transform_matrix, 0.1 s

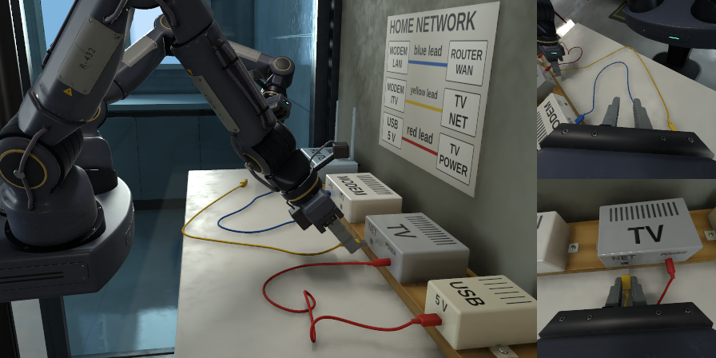R 555 -282 42, 64 -5 -77, -8 -100 0, 15. L 481 120 137, -39 -59 -71, -54 77 -35, 24. Base. Camera 252 -972 372, 22 93 -28, 97 -22 0
right matrix: 0.768 -0.082 0.636 0.555 -0.064 -0.997 -0.052 -0.282 0.638 -0.001 -0.770 0.042; gripper: 0.015
left matrix: -0.747 -0.540 -0.387 0.481 -0.247 0.766 -0.593 0.120 0.617 -0.348 -0.706 0.137; gripper: 0.024
base: 0.000 0.000 0.000

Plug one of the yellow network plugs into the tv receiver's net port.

right matrix: 0.768 -0.082 0.636 0.557 -0.064 -0.997 -0.051 -0.281 0.638 -0.001 -0.770 0.042; gripper: 0.000
left matrix: -0.747 -0.540 -0.387 0.481 -0.246 0.766 -0.593 0.120 0.617 -0.348 -0.706 0.137
